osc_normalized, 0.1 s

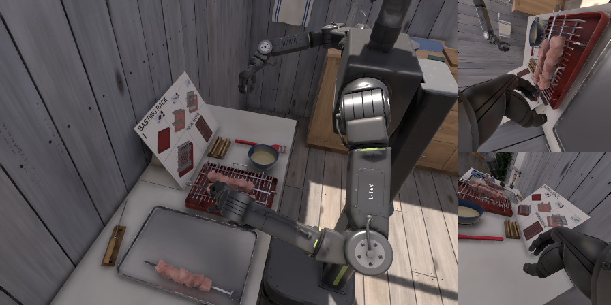R 473 -301 162, -5 26 -96, 62 77 17, 24, tips 13 21 105, 20 58 105, 5 58 106, -8 34 55, -18 33 50. L 411 329 142, 63 0 -78, -1 100 -1, 34, tips 12 -16 105, 20 -63 106, 6 -63 105, -8 -34 55, -18 -33 50. Base. Camera 207 840 858, 21 -70 -68, -95 -30 1

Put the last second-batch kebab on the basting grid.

[0.000, 0.000, 0.000, 0.000, 0.000, 0.000, 0.40, 0.000, 0.000, 0.000, 0.000, 0.000, 0.000, 0.000, 0.000, 0.000, 0.000, 0.000, 0.000, 0.000, 0.000, 0.000, 0.015, 0.148, -0.011, -0.002, 0.002, -0.006, 0.15, 0.000, 0.000, 0.000, 0.000, 0.000, 0.000, 0.000, 0.000, 0.000, 0.000, 0.000, 0.000, 0.000, 0.000, 0.000, 0.000, 0.000, 0.000]
